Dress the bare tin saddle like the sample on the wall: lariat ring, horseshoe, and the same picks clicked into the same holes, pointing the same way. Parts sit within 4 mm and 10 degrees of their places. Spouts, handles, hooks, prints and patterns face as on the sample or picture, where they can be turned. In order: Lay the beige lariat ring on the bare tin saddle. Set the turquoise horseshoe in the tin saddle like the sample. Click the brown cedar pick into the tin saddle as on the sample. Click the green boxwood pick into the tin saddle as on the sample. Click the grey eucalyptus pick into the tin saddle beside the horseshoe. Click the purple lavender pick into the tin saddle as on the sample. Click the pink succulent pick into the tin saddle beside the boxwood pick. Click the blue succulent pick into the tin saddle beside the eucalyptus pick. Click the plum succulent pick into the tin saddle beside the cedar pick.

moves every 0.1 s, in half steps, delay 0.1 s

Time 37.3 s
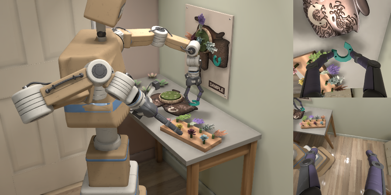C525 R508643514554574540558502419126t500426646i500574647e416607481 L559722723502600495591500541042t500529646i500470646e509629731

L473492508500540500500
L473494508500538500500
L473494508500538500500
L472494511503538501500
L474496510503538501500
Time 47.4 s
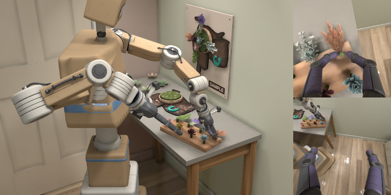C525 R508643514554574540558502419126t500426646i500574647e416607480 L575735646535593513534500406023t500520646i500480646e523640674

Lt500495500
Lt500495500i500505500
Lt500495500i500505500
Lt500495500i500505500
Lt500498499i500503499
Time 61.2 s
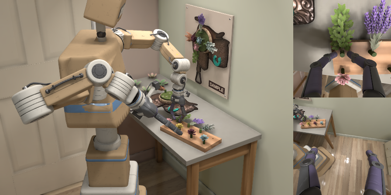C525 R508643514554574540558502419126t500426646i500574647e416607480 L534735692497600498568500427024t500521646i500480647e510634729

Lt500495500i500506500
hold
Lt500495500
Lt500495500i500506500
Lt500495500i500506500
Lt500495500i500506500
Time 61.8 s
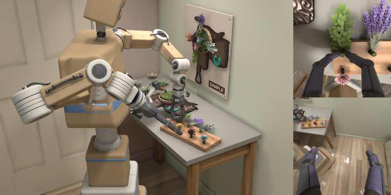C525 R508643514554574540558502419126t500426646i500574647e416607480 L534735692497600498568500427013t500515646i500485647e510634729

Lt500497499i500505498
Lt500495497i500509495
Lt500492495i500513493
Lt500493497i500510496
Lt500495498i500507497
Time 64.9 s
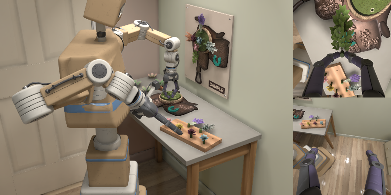C525 R508643515554574540558502419126t500426646i500574647e416607480 L526717730497600498589504545007t500513645i500488646e485625750

L490498541503462501500
L491498538503462501500
L491498538502462499500
L490496541502462499500
L490496541502460499500
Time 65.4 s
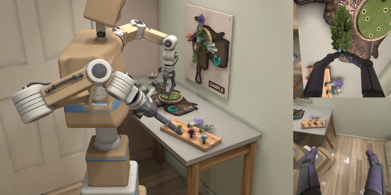C525 R508643515554574540558502419126t500426646i500574647e416607480 L524718741497600498569503573007t500513645i500488646e480624752

L489498539503462501500
L491498538503462501500
L491498540503462501500
L490498541502462499500
L490498541502462499500
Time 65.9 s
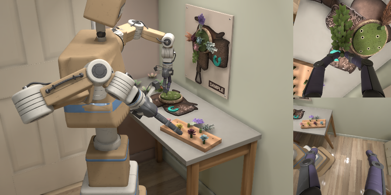C525 R508643515554574540558502419126t500426646i500574647e416607480 L522718752496600499539502592007t500513645i500488646e477624753

L490498541502460499500e497494503
L491498538503462501500
L491498538503462501500
L491502538501462502500
L491504538502462499500
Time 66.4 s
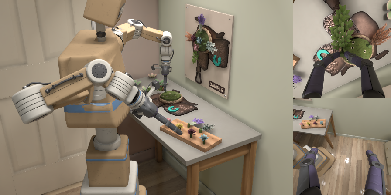C525 R508643515554574540558502419126t500426646i500574647e416607480 L520718762496600499505501600007t500513645i500488646e476624754

L491506538502464499500
L491506532502470499500
L493508525503474501500
L495510516503482501500
L497512509502490499500
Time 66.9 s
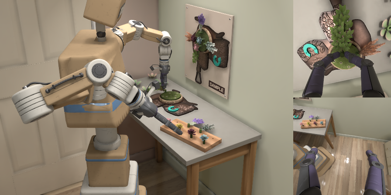C525 R508643515554574540558502419126t500426646i500574647e416607480 L518720771496600499475500597007t500513645i500488646e478625753

L497508505
hold
L497496499500500500500
L497496499
Lt500494498i500508497
L497502499t500491497i500512495
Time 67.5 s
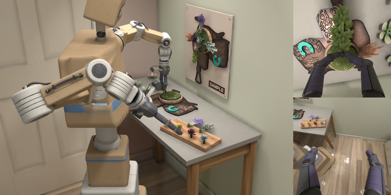C525 R508643515554574540558502419126t500426646i500574647e416607480 L518722773496600499471500596007t500513645i500488646e479626753

L497506499i500513495
L497508499
L497510499498498501500
L497510497
L497508497
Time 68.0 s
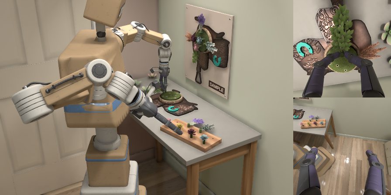C525 R508643515554574540558502419126t500426646i500574647e416607480 L518725773496600498470500595006t500512646i500488646e480627752

L497508499
L497508499
L497508499
L497508499
L497510499
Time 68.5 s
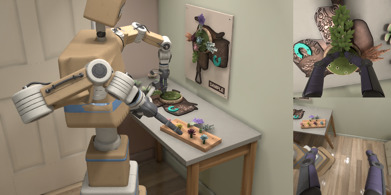C525 R508643515554574540558502419126t500426646i500574647e416607480 L518728773496600498470501595007t500512646i500488646e480629752

L499510498
L499508498
L497508499
L498508501
L500510500
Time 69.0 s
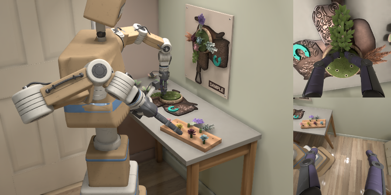C525 R508643515554574540558502419126t500426646i500574647e416607480 L518731772496600498470500595007t500512646i500488646e482630751

L499510498
L497508499
L497508499t500490496i500514494
L499512498t500488494i500517492
Lt500486493i500520490
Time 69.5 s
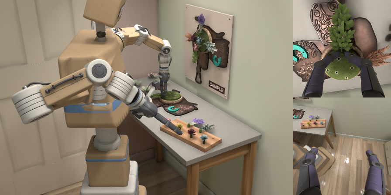C525 R508643514554574540558502419126t500426646i500574647e416607480 L518733773496600498470500595007t500512646i500488646e483632750

L498498501t500484492i500523489
L498498501t500481491i500525487
hold
hold
Li500526487
hold
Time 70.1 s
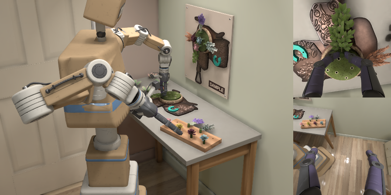C525 R508643515554574540558502419126t500426646i500574647e416607480 L518733773496600498470500595006t500512645i500489646e483632750

Li500527486
L497498499t500480490i500528485
L497494499
L497492499
Lt500483492i500524488
Lt500481491i500527486
Lt500480490i500529484
Re508516491 L497496499
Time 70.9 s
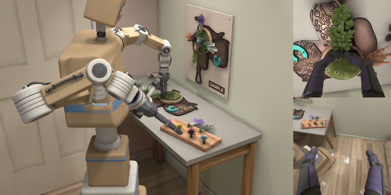C525 R508643515554574540558502419126t500426646i500574647e416607480 L518733773496600498470501595006t500512645i500489646e482632751

hold
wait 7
Lt500487494i500520491
Lt500497499i500505499
Lt500502500i500499500
Lt500504500i500497500
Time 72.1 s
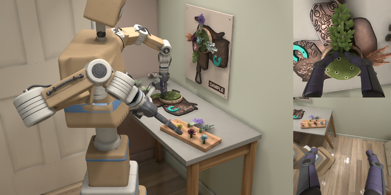C525 R508643515554574540558502419126t500426646i500574647e417609479 L518733773496600498470501595008t500513646i500488647e482632751

L497498499t500506500i500494500
Lt500507500i500493500
Lt500505500i500493500
Lt500502500i500497500
L500492500
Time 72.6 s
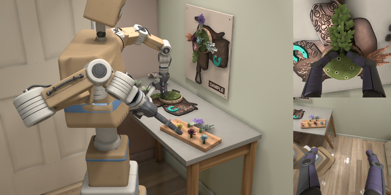C525 R508643515554574540558502419126t500426646i500574647e417609479 L517733773496600498470500595023t500521646i500480646e482632751

L500472500
L503456489
L513454460499496503500
L526462429499492503500
L535476410499490503500
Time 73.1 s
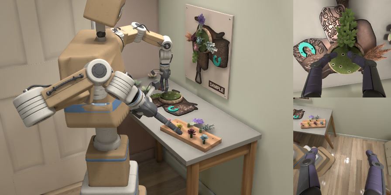C525 R508643515554574540558502418126t500426646i500574647e417609479 L520725767495600498468501595023t500520646i500480646e480628752

L539486402497490503500
L540494398497488503500
L538498398497488503500
L536498399497490503500
L540498398497490503500
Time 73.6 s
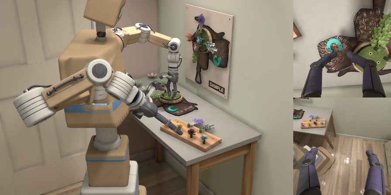C525 R508643515554574540558502418126t500426646i500574647e417609479 L530723742493600496459501591023t500520646i500480646e487629749

L539498402497488503500e556506464
L540498400497488503500e562496458
L538496398499490503500e561500452
L538496398499490503500e563498445
L538498398497488503500e561498439
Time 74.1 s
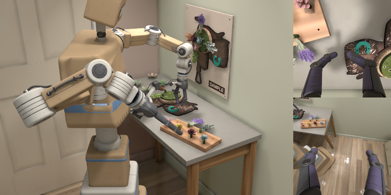C525 R508643514554574540558502418126t500426646i500574647e417609479 L540723715491599494450501587023t500520646i500480646e501630739

L540498400497488503500e559500434
L539498402499490503500e555498429
L538498400499490503500e553500421
L538496400499488503500
L537498403499488503500
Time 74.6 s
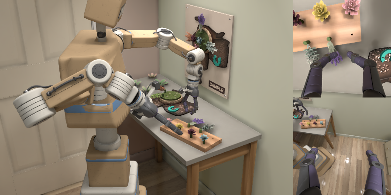C525 R508643514554574540558502418126t500426646i500574647e417609480 L551723689489599491441500581023t500520646i500480646e516630721

L538500405499490503500
L535498410496490501500
L527498425498492501500
L521498439498494501500
L515498460500496500500
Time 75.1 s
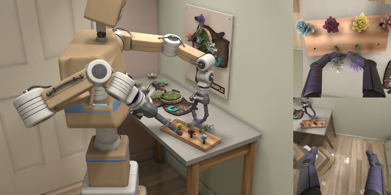C525 R508643514554574540558502418126t500426646i500574647e417609480 L560724665487599489435500576023t500520646i500480646e525632697

L510498478500496500500
L503498491
hold
hold
hold
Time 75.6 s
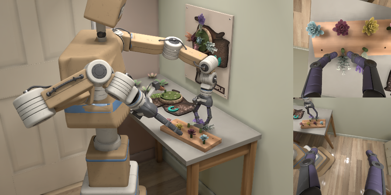C525 R508643514554574540558502419126t500426646i500574647e417609480 L562724661487598489433499574023t500520646i500480646e526633688

hold
L495498504
hold
hold
hold
L497516503500502500500
